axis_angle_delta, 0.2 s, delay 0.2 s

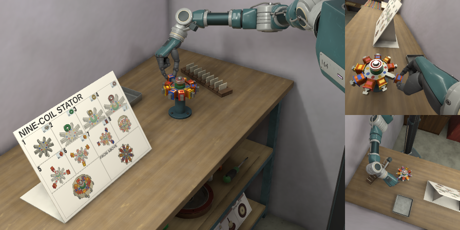R 404 -559 925, -3 35 -94, 99 14 2, 10, tips 15 30 124, 15 63 126, 7 45 63, -10 43 56, -22 42 51. Base. Camera 895 1049 1858, -25 -80 -55, -95 30 -1

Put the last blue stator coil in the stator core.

position: -0.1 1.1 0.0; rotation: 0.09 0.07 0.99 1.1; gripper: 0.0; thumb: 0.1 1.3 -0.4; index: 0.2 -1.3 -0.4; middle: 0.0 0.0 0.0; ring: 0.0 -0.1 0.0; little: 0.0 0.0 0.0
base: 0.0 0.0 0.0
